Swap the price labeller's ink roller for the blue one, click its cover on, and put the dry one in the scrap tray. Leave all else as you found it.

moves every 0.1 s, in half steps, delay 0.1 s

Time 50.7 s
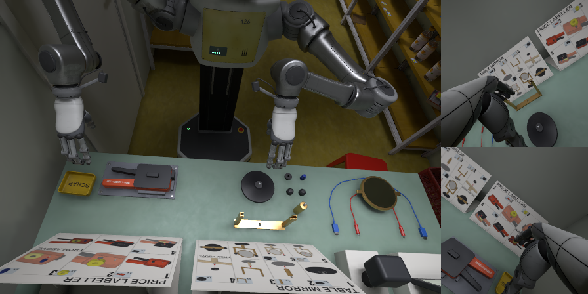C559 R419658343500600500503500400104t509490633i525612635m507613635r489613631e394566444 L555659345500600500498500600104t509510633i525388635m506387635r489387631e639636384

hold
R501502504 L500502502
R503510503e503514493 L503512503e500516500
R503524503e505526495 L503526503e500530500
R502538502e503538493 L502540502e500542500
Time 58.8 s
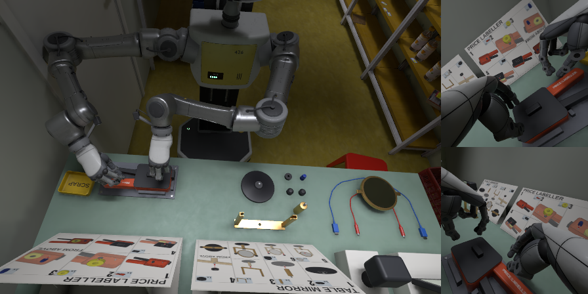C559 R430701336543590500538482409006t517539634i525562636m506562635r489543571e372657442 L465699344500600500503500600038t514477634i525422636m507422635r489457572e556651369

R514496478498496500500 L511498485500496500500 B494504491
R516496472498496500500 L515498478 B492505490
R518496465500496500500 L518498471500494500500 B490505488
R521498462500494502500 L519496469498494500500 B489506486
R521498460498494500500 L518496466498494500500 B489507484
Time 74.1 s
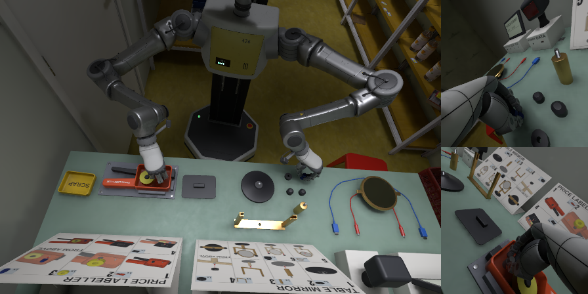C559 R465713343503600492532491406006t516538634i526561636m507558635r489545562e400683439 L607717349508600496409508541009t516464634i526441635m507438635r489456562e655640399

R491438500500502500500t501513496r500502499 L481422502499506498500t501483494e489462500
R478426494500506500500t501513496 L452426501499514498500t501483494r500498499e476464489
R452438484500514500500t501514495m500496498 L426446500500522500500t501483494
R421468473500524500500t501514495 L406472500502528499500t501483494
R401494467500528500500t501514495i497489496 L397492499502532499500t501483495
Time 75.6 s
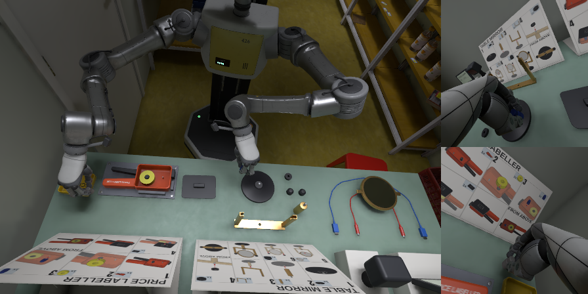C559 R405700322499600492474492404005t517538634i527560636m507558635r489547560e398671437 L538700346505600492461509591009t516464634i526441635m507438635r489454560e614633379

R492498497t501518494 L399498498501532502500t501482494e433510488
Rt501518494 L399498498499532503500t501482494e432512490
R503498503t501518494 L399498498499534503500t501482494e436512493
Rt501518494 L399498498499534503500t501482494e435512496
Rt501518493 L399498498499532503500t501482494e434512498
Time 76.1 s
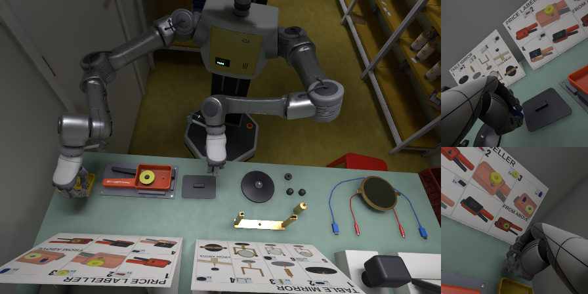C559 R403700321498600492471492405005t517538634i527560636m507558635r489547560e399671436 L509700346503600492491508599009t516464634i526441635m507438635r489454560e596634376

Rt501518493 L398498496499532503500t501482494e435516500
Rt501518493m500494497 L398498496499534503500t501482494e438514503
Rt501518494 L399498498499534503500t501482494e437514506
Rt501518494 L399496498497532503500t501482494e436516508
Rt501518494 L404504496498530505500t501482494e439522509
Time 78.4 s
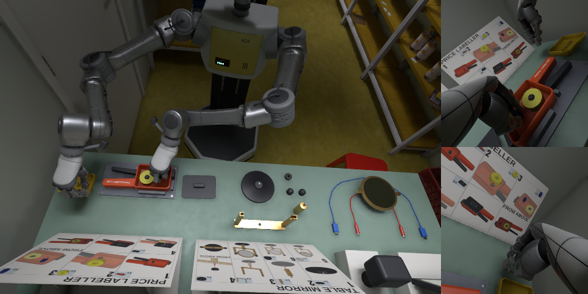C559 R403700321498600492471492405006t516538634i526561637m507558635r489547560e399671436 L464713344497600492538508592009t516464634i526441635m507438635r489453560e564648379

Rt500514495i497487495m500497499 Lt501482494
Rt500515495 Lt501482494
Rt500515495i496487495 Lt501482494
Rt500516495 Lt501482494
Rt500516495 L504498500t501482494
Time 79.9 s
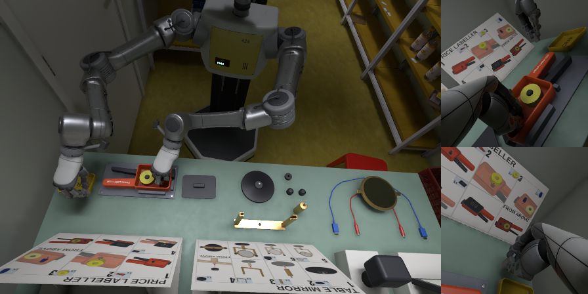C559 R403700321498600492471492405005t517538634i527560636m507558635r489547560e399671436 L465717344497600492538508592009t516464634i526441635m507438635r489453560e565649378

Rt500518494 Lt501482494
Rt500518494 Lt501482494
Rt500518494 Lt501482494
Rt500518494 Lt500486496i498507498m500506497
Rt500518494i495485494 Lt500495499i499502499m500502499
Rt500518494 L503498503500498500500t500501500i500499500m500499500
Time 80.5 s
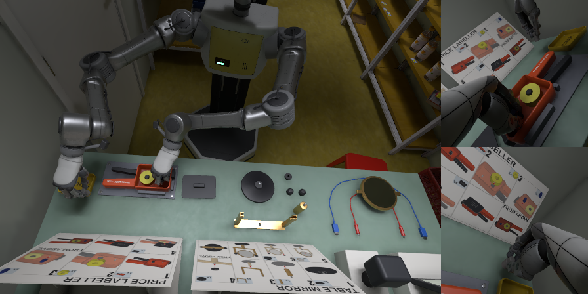C559 R403700321498600492471492405005t517538634i527560636m507558635r489547560e399671436 L465717343497600492538508592009t516464634i526441635m507438635r489453560e565650378

Rt500518494
Rt500518494 L503496501t500501500
Rt499513496i498487495m500498499 L503486501t500501500i500499500m500500499
Rt499513496 L503470501t500503500i500497500m500497500
Rt499513496 L503446503t499507500i500491500m500492500r500501503
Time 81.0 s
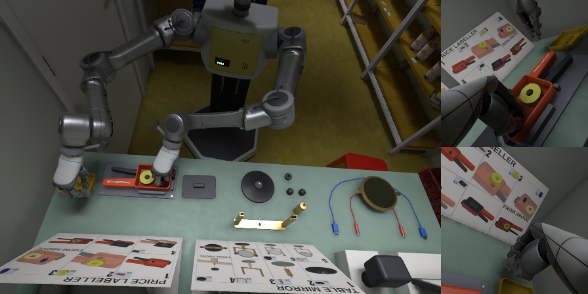C559 R403700321498600492471492405006t516538634i525561636m507558635r489547560e399671436 L465716343497600492537508592013t516467634i526439636m507436635r489453560e565649378

Rt499513496 L510430502500498500500t499509499i499486499m500489500r500501506e505458502
Rt499513496 L544442496502488499500t498510500i499486500m500489500e527458497
Rt499513496 L577462492506478499500t499509500i500488500m500491500r500501506e551470491
Rt499513496 L598482490508472499500t499505500r500501505e561484489
Rt499513496 L604494489508470499500t500501500i500497500r500502504e563490490
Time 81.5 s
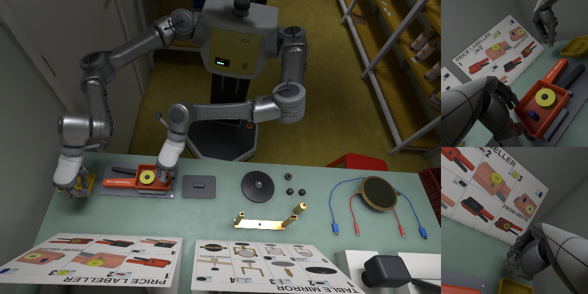C559 R403700321498600492471492405006t516538634i526561636m507558635r489547560e399671436 L474703343498600493530507595039t514478634i525423635m507422635r489455567e572640378

Rt499513496 L604502489507470497500e562494493
Rt499513496 L604508488507472497500r500501501e563500494
Rt499513496 L594518490506480498500e561508495
Rt499513496 L579526492504488498500e553514497
Rt499513496 L555524496
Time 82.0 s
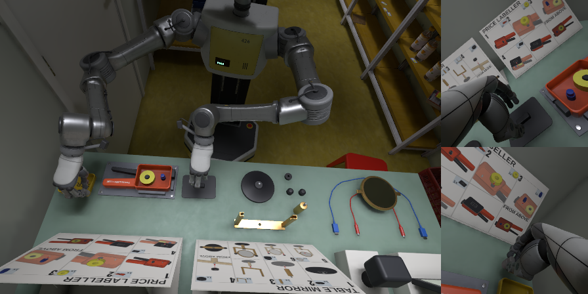C559 R403700321498600492471492405006t516538634i526561636m507558635r489547560e399671436 L500704340499600499506501600043t514479634i526420635m507420635r489457571e591638376

Rt499513496 L532518499
Rt499513496 L515508500
Rt499513496 L507504501
Rt499513496 L505500502
Rt499513496 L505500502500498500500
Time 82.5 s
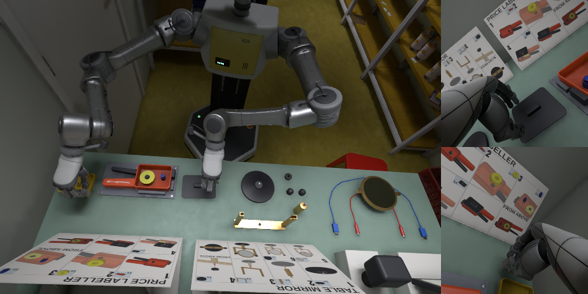C559 R403700321498600492471492405006t516538634i526561636m507558635r489547560e399671436 L508709339500600500503500600043t514479634i526420635m507420635r489457571e598640375

Rt499513496
Rt499513496
Rt499513496
Rt499513496
Rt499513496 L500498500t500498500i500502500m500502500
Rt499513496 L493506499t501495500i500505500m500505500
Rt499513496 L481516497500498500500i500505500
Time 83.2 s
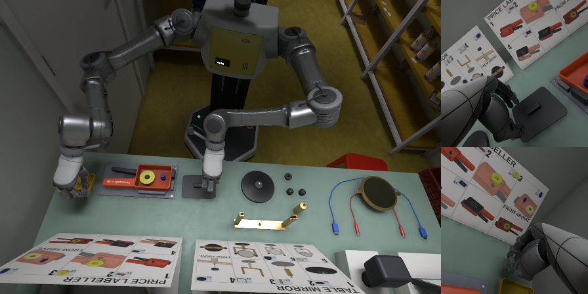C559 R403700321498600492471492405006t516538634i526561636m507558635r489547560e399671436 L508709339500600500502500600043t514479634i525420635m507420635r489457571e597641375

Rt499513496 L471530493500496500500t501496500i500505500m500505500
Rt499513496 L467538490500496500500t501496500i500505500m500505500
Rt499513496 L477536493i500505500m500505500
Rt499513496 L491528500t501496500i500505500m500505500e482520499
Rt499513496 L501514502t501496500i500505500m500505500e491510500
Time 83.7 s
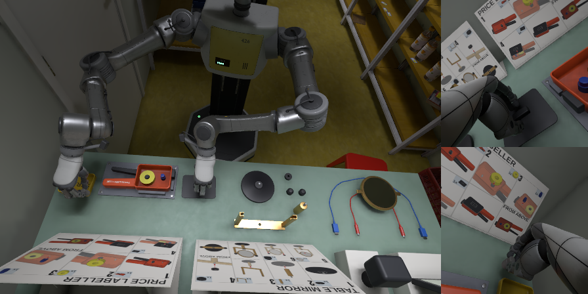C559 R403700321498600492471492405006t516538634i526561636m507558635r489547560e399671436 L501717337501600501500499600028t515472634i526428636m507428635r489457571e589647375

Rt499513496 Li500505500m500505500
Rt499513496 Lt501496500i500505500m500505500
Rt499513496 Lt501496500i500506500m500505500
Rt499513496 Li500506500m500505500
Rt499513496 Lt501496500i500506500m500505500
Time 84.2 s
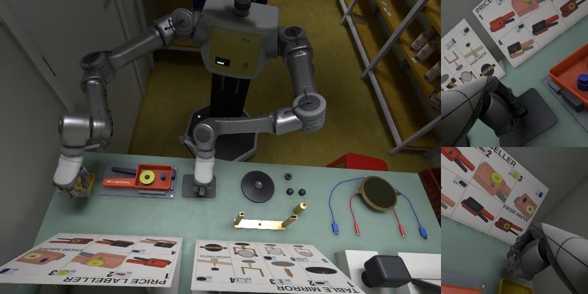C559 R403700321498600492471492405006t516538634i526561636m507558635r489547560e399671436 L501719337500600500500500600015t516467634i526436636m507436636r489457571e589648375

Rt499513496 Lt500496499i500502499m500502499
Rt499513496 Lt501489497i499503498m500503498r500499498
Rt499513496 Lt502483495i498506497m499505496r500500497
Rt499513496 Lt501484495i498507497m499507496r500500497
Rt499513496 Lt501484495i498509497m499508496r500500497
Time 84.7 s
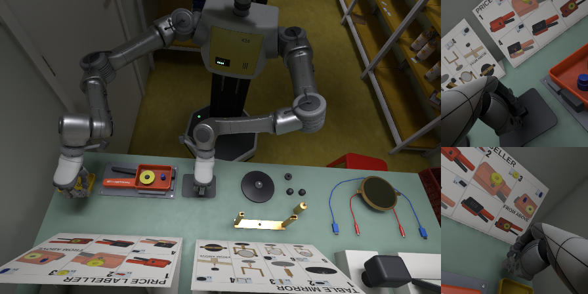C559 R403700321498600492471492405006t516538634i526561636m507558635r489547560e399671436 L501719337500600500500500600012t516465634i526437636m507437635r489456569e589648375

Rt499513496 Lt501485495m500508497r500500497
Rt499513496 Lt501485495r500500497
Rt499513496 Lt501485495r500499497
Rt499513496 Lt501485495r500499497
Rt499513496 Lt501485495r500499497
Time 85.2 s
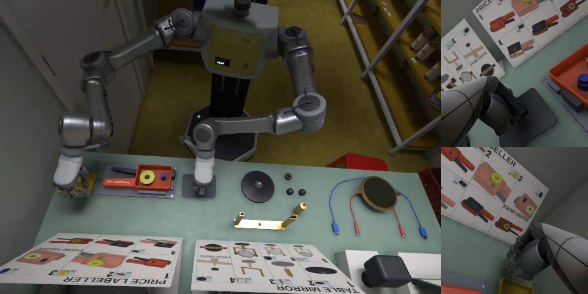C559 R403700321498600492471492405006t516538634i526561636m507558635r489547560e399671436 L501719337500600500500500600011t516465634i525438636m507438635r489456565e589648375

Rt499513496 Lt501485495r500499497
Rt499513496 Lt501485495
Rt499513496 Lt501485495r500499499
Rt499513496 L501488502t501485496r500499499
Rt499513496 L502474504t501485496
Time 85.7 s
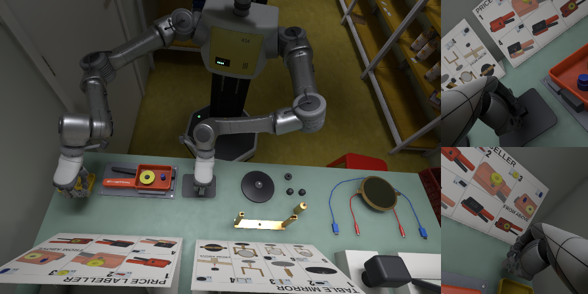C559 R403700321498600492471492405006t516538634i526561636m507558635r489547560e399671436 L501719337500600500500500600011t516465634i525438635m507438635r489455561e589648375

Rt499513496 L503452503t501485495
Rt499513496 L501436502t501484495i499508497
Rt499513496 L483430507t501484495
Rt499513496 L463438516500502500500t501484495
Rt499513496 L446462521t501484495
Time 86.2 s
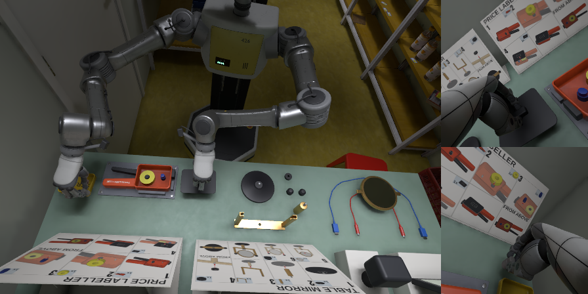C559 R404700321498600492471492405006t516538634i526561636m507558635r489547560e399671436 L500707337500600500500500600011t516465634i526438635m507438635r489454560e588641375

Rt499513496 L442488523501504502500t501484495e442498508
Rt499513496 L455500517t501484496
Rt499513496 L474500511t501484496
Rt499513496 L488496507t501484495
Rt499513496 Lt501484495
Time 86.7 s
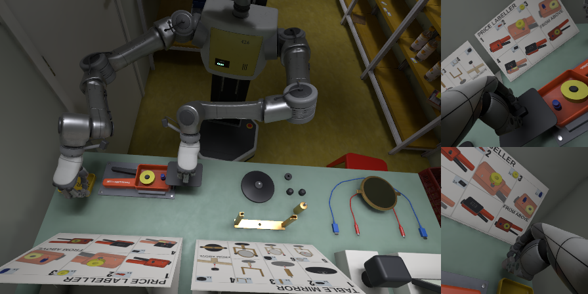C559 R403700321498600492471491405006t516538634i526561636m507558635r489547560e399672436 L487702341499600501502499600011t516465634i526438635m507438635r489454560e577639377

Rt499513496 Lt501484495
Rt499513496 L501500502t501484495
Rt499513496 Lt501484495
Rt499513496 Lt501484495
Rt499513496 Lt501484495
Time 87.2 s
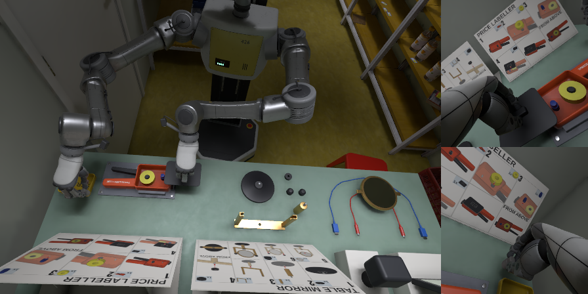C559 R403700321498600492471492405006t516538634i526561636m507558635r489547560e399672436 L486703342499600500503500600011t516465634i526438635m507438635r489454560e577639377

Rt499513496 Lt501484495
Rt499513496 L501496502t501484495
Rt499513496 L490498502t501484495
Rt499513496 L472500501t501484495
Rt499513496 L448502501t501484495
Rt499513496 L427502503499500498500t501484495
Rt499513496 L414504503t501484495e405516528
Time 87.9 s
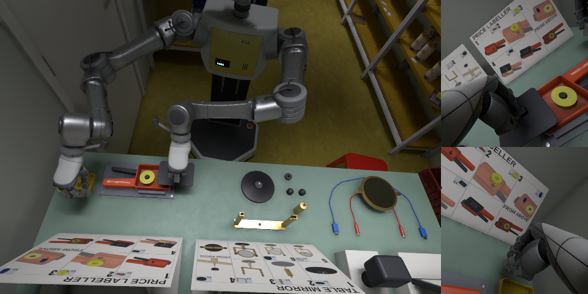C559 R403700321498600492471492405006t516538634i526561636m507558635r489547560e399672436 L478703342500600501503499600011t516465634i526438635m507438635r489454560e570640378

Rt499513496 L412506503t501484495e401516534
Rt499513496 L427506503t500484495e419516533
Rt499513496 L449508503t500484495
Rt499513496 L475512502t500484495
Rt499513496 L494514501t500484495
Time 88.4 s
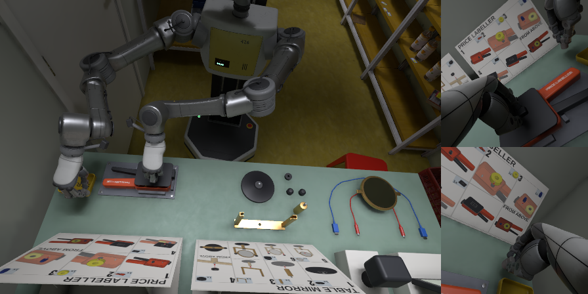C559 R403700321498600492471491405006t516538634i526561636m507558635r489547560e399672436 L458706342501600501502499600011t516465634i526438635m507438635r489454560e548644386

Rt499513496 L503514501t500484495
Rt499513496 L503510503t500484495
Rt499513496 L503510503t500484495
Rt499513496 L503510503t500484495
Rt499513496 L503512503t500484495
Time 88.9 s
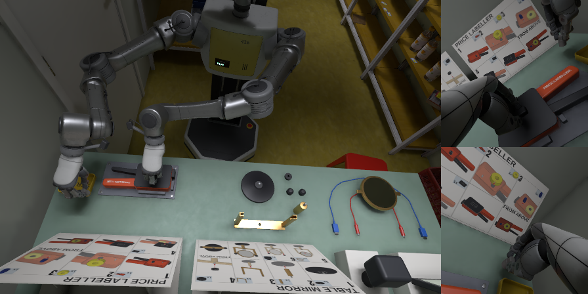C559 R403700321498600492471492405006t516538634i526561636m507558635r489547560e399672436 L458709342500600500502500600011t516465634i526438635m507438635r489454560e547646386

Rt499513496 L503518503t500485495
Rt499513496 Lt500485495
Rt499513496 L501518502t501485495
Rt499513496 Lt501485496
Rt499513496 L502518504t501484495
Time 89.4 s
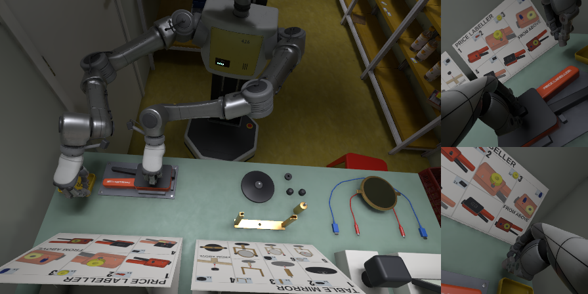C559 R404699322498600492471491405006t516538634i526561636m507558635r489547560e399672436 L458709342500600500503500600011t516465634i526438635m507438635r489454560e547647386

Rt499513496 Lt501484495
Rt499513496 Lt501484495
Rt499513496 Lt501485495
Rt499513496 L503510503t501485496
Rt499513496 L503502503t501484496
Rt499513496 L503492503t501485496
Rt499513496 L503484503t501484495
Rt499513496 L501484502t501484495
Rt499513496 L502490504499500498500t501484495
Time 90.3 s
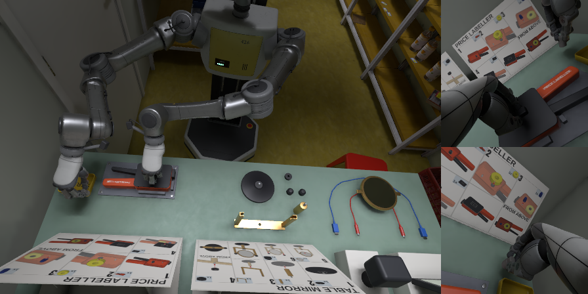C559 R403700321498600492471492405006t516538634i526561636m507558635r489547560e399672436 L458708342500600500503500600011t516465634i526438635m507438635r489454560e547646386

Rt499513496 Lt501485495
Rt499513496 Lt501485495
Rt499513496 L503502501t501485495
Rt499513495 L503506501t501484495
Rt499513495 L503508503t501484495
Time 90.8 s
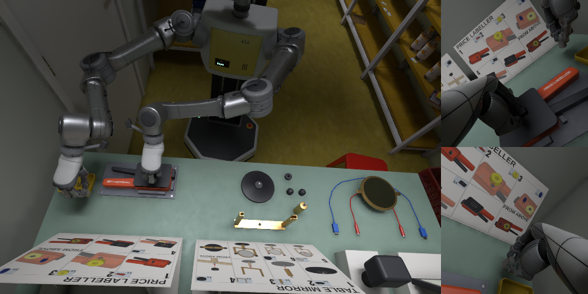C559 R403700321498600492471492405006t516538634i526561636m507558635r489547560e399672436 L458708342501600500503500600011t516465634i526438635m507438635r489454560e546646386

Rt499513496 L503508503t501485495
Rt498513496 L503510503t501485495
Rt498513496 L502512504t501485495
Rt499513496 L502516504t501485495
Rt499513496 L502520504t501485496
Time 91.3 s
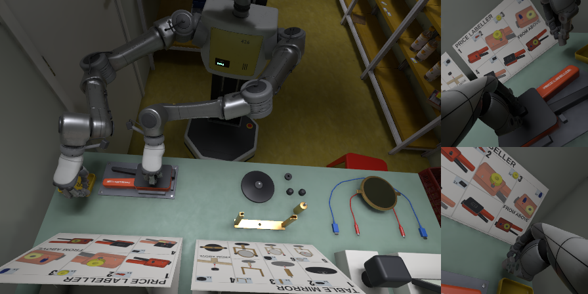C559 R404699321498600492471491405006t516537634i526561636m507558635r489547560e399672436 L458709342501600500502500600011t516465634i526438635m507438635r489454560e546647386

Rt498513496 L503522503t501485496
Rt498513496 Lt501485496
Rt498513496 Lt501485496
Rt498513496 L502520504t501485496
Rt498513496 Lt501485496
Rt498513496 Lt501485496
